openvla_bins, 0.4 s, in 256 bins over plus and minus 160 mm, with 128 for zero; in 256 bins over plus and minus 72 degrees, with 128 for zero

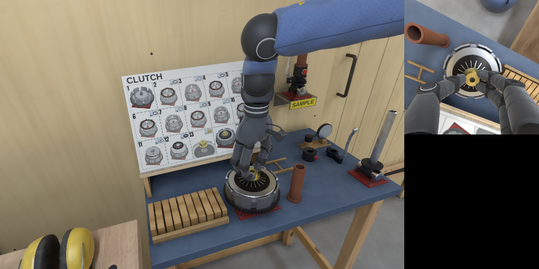R 146 99 647, 6 86 50, -79 35 -50, 21, tips 0 -23 177, 15 21 177, -15 19 178. Base. Camera 535, -6 -87 -50

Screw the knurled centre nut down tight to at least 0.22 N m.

128 128 128 133 193 165 10 128 128 128 128 128 128 128 128 128 128 128 128
